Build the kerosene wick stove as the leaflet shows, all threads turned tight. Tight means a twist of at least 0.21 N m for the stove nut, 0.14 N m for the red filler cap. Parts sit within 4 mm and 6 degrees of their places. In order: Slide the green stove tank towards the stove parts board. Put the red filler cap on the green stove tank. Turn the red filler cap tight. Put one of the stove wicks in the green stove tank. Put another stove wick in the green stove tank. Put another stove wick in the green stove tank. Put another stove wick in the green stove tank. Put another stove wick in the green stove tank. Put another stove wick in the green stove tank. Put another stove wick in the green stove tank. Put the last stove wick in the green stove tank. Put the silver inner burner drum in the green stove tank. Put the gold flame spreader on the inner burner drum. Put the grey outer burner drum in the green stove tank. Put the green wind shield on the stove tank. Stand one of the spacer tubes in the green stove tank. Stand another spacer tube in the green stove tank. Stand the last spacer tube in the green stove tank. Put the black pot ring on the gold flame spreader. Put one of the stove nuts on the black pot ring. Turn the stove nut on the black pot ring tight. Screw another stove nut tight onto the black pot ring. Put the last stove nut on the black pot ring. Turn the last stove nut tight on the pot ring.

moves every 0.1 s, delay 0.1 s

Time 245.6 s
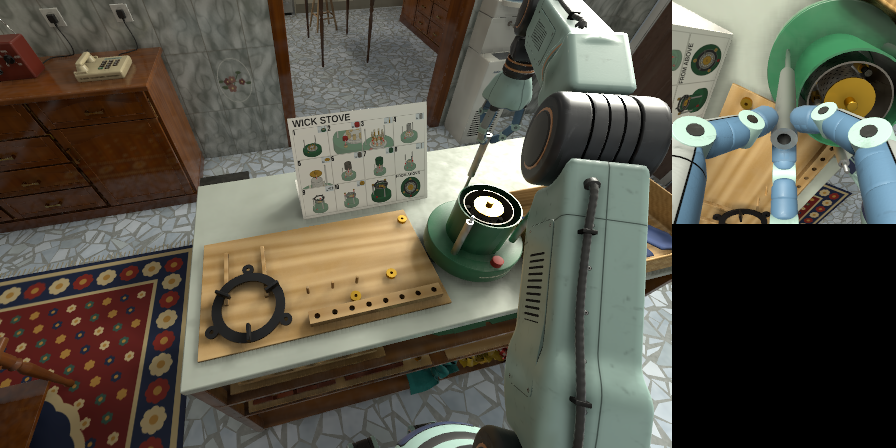C550 R593602405499600503519503402011t500487645i511507645m488507645e571549320 E488550

R500525500
R499533500
R499537500
R500539500
R500538500
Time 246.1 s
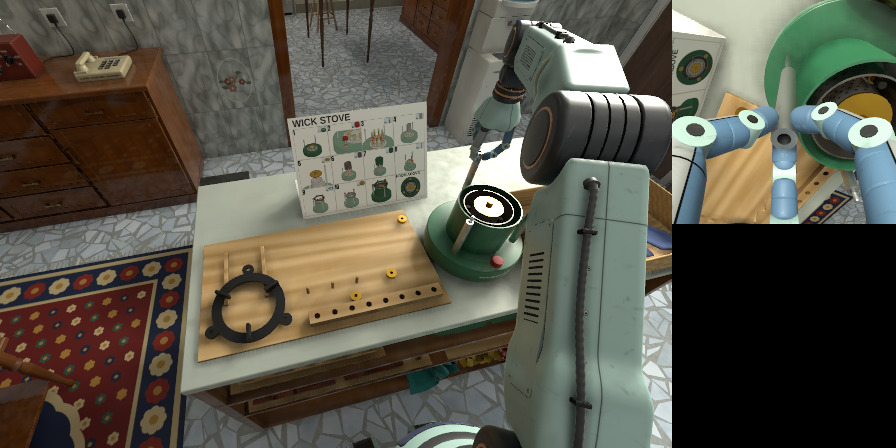C550 R593617405499600503519503402011t500487645i511507645m488507645e570548320 E488550

R499534500
R499525500
R499516500t499514493m522489486
R499508501
hold
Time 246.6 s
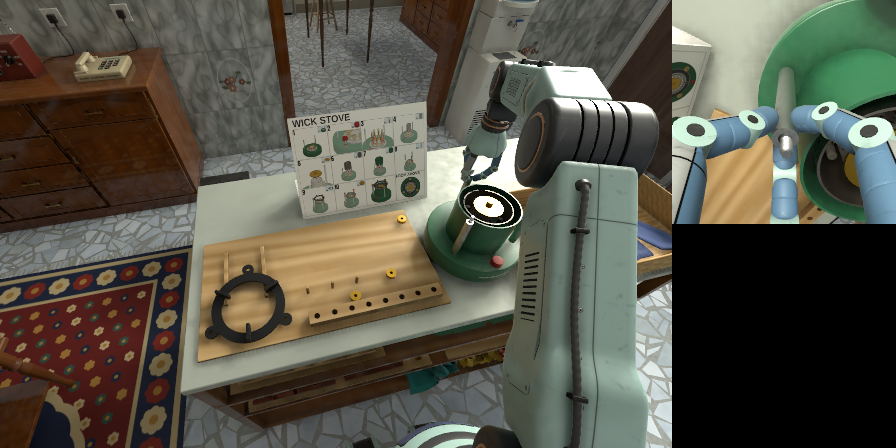C550 R593633405499600503519503402011t500487645i512507646m488508645e571551322 E488550

hold
R500500500
hold
Rt499513493i479492488m521488486
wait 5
Rt499513493i480492489m520489487
Rt500506497i490496495m510494495
Rt500499500i500500501m500500501
Rt500498500i502501500m498501500
Rt500496500i503502500m497502500
Rt500494500i504503499m495502499
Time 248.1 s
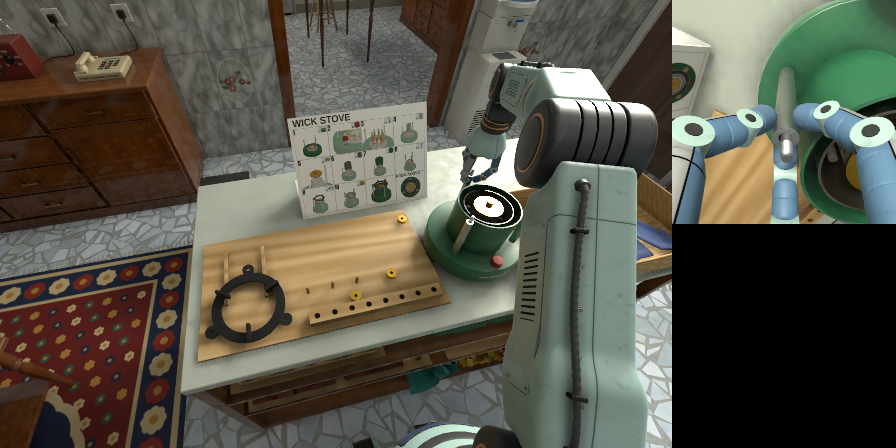C550 R593633405499600503519503402016t500485646i514509646m486509646e571551322 E488550

Rt500494501i505503500m495502500
hold
Ri502501501
R500494500t500499500
R500486500
